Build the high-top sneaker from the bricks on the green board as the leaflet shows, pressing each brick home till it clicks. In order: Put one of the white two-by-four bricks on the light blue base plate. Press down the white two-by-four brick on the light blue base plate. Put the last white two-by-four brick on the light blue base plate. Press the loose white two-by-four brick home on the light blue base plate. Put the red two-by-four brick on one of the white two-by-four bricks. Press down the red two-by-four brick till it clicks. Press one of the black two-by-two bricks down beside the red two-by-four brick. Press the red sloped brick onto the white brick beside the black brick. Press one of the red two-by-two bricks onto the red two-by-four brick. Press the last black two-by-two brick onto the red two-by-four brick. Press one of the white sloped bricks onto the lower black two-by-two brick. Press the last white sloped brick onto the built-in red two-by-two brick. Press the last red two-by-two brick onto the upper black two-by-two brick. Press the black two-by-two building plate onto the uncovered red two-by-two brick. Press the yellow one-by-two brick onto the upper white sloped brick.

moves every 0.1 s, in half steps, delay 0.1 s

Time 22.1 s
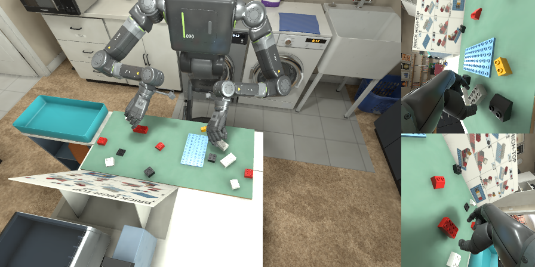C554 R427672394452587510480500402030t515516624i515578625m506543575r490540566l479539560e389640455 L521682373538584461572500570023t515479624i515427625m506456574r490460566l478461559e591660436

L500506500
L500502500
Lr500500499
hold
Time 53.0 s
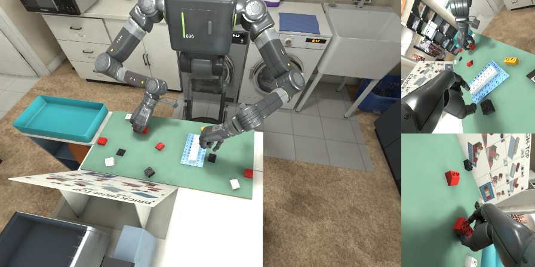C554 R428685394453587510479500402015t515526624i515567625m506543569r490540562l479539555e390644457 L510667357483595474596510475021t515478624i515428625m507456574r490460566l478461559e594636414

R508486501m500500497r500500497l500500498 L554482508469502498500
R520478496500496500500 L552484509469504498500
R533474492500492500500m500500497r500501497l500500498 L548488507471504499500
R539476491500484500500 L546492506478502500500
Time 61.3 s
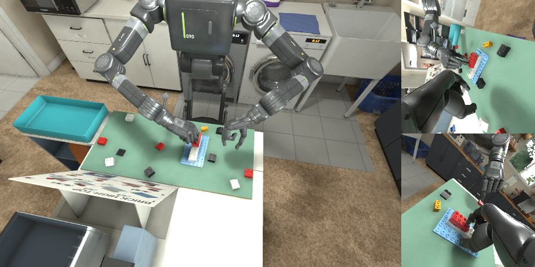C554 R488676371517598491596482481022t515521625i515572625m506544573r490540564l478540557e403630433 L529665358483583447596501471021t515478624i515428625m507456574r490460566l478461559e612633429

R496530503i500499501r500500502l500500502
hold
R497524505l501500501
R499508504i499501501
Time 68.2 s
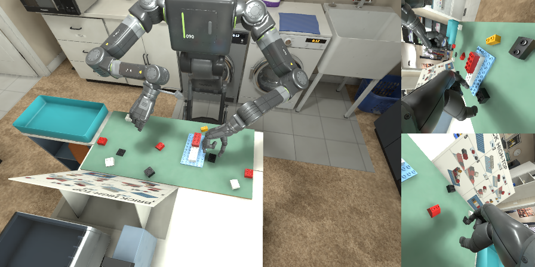C554 R437663382465593511465498406021t515521625i515571626m507544574r490540566l479539560e394627439 L511676356483583447596501470031t515485624i515422625m507456574r490460566l478461559e599642422

R468500504505534505500e503468483
R468500504505528503500e495454485
R468500504503522504500e490458492
R470506505502514502500e490476500
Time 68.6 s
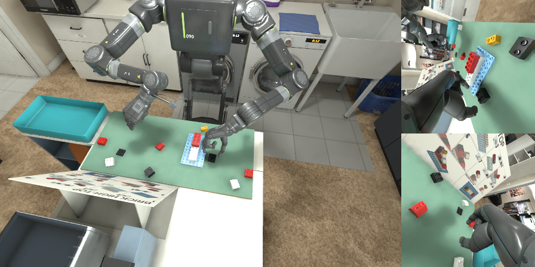C554 R430664383465591522445500417021t515521625i515571626m507544574r490540566l479539560e394620436 L511676356483583447596501471031t515485624i515422625m507456574r490460566l478461559e599642422

R474506505502508502500e489484504 L498498502
R483504505e491488504
R492504503e494490501
Re498492498
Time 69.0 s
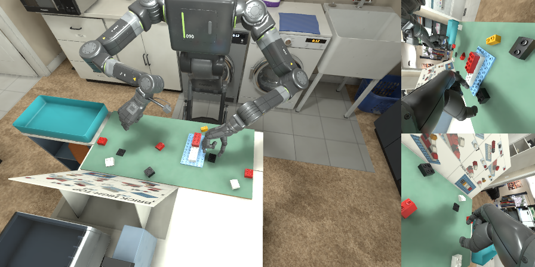C554 R425665384466590525441500420021t515521625i515571626m507544574r490540566l479539560e392617437 L511676356483583447596500471031t515485624i515422625m507456574r490460566l478461559e599642422

hold
hold
hold
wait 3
L500510502500500498500t501494500i500505500
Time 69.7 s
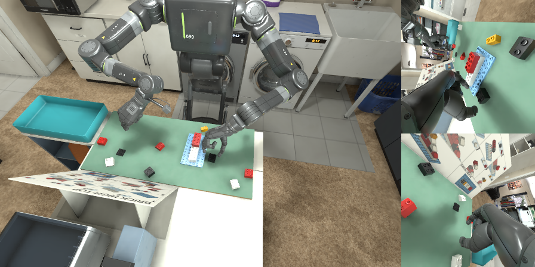C554 R425665384466590525441500419021t515521625i515571626m507544574r490540566l479539560e392617437 L511676356483583447596500470031t515485624i515422625m507456574r490460566l478461559e599642422

L502522500
L502532500t500495500i500505500
L500530502t500497500i500503500
L498524502t500492499i501508499m500500498r500500498l501500498
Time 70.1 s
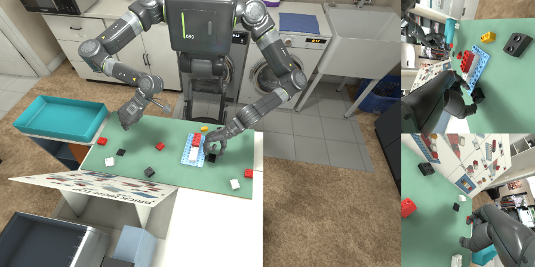C554 R425665384466590525441500419021t515521625i515571626m507544574r490540566l479539560e392617437 L511682355484583447596500471022t515479624i515427625m507456574r490460566l478461559e598644423

L498516502t500498500i500503500m500500501r500499500l501500500
L500508502t500501500i500499500r500500501
Lr500500501
L500500502l500500501
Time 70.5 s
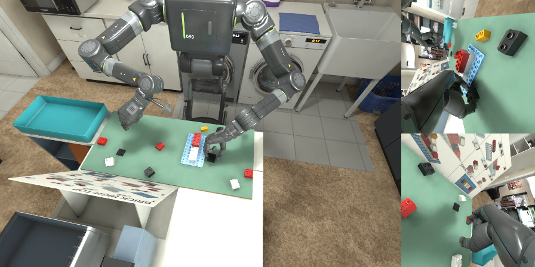C554 R425665384466590525441500419021t515521625i515571626m507544574r490540566l479539560e392617437 L511684356484583447596500470020t515478624i515428625m507456574r490460566l479461559e598645424

hold
L500498502
hold
Lt500497500i500502500
Lt500495500i500505500
Lt500495500
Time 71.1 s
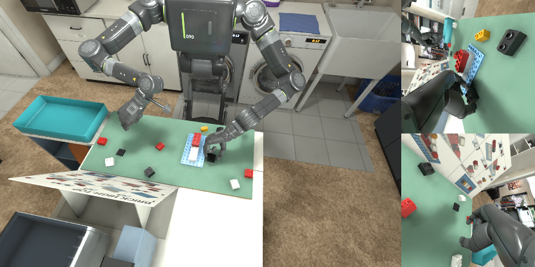C554 R425665384466590525441500419021t515521625i515571626m507544574r490540566l479539560e392617437 L511685356484583447596500470018t515476624i516429625m507456575r490460566l479461560e598645424

Lt500495500i500505500
Lt500498499i500503499
Lt501492498i501508498m500500498r500500498l500500498
Lt501486496i502514496m500500497r500500497
Lt501484496i502515496l501500497
Lm500500497r500500497
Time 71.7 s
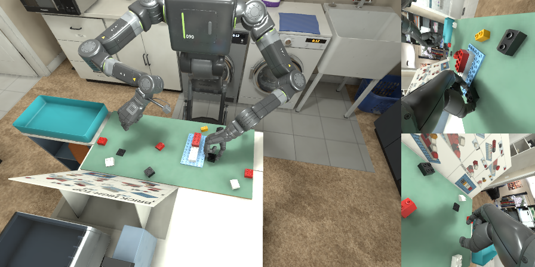C554 R425665384466590525441500419021t515521625i515571626m507544574r490540566l479539560e392617437 L511685355484583447596500470014t515474624i516432625m507456572r490460564l479461558e598645424

Lm500500497r500500497l501500498
Lm500500497l500500498
Lm500500497r500500497l500500498
L500496502
L498490502m500500497r500499497l500499498
L498482502
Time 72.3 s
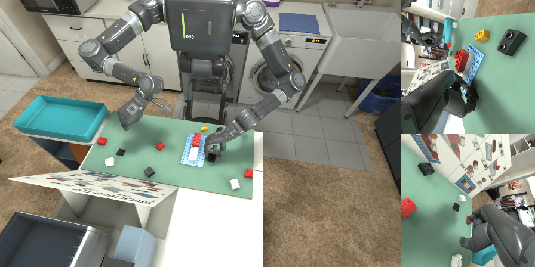C554 R425665384466590525441500419021t515521625i515571626m507544574r490540566l479539560e392617437 L511684356484583447596500470014t515473624i516432625m507456568r490460560l479460554e598645424

L496470503m500500497r500499498l500499498
L491458506
L476446511500496500500m500499498r499499498l500499498
L462442513500492500500
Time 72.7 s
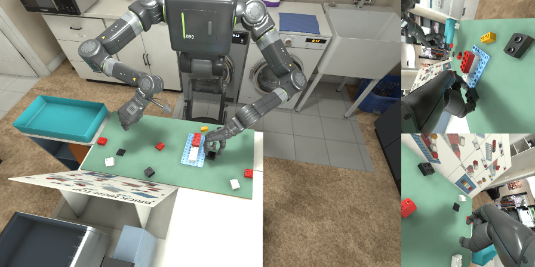C554 R426665384466590525441500419021t515521625i515571626m507544574r490540566l479539560e392617437 L510678356484583447596500471014t515473624i516432625m507456564r491459557l479459552e598643422

L445450520500490500500
L437464522500488500500m500500499r500498499
L437480522500490500500
L445492520498494500500
